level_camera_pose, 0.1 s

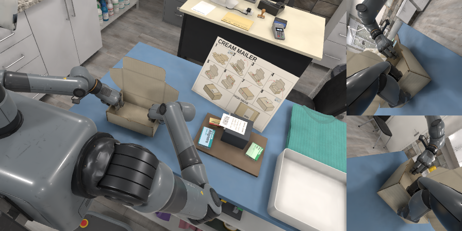R 30 865 657, 6 94 34, -94 -7 34, 9, tips 17 29 124, 24 54 124, 6 55 125, -14 43 56. L -164 864 720, 15 94 31, -96 6 28, 8, tips 16 -28 124, 24 -53 124, 6 -54 125, -13 -42 57. Base. Camera 1767, 9 78 62, 99 -12 0
R507716414506594534406493534009t500500500i500500500m500500500r500500500 L459716430515594531404506528008t500500500i500500500m500500500r500500500 B500500500

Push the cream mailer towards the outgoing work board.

R508716414506594534406493534013t500499500i500503500m500503500 L459716430514594531404506528013t500501500i500497500m500497500r500501501
